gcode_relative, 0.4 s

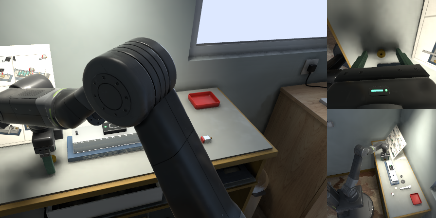R 533 367 24, 0 0 -100, 100 0 0, 84. Base. Camera -51 255 587, 76 -29 -58, -31 -95 7

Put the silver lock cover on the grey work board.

G91 G1 X3.0 Y-17.6 Z48.2
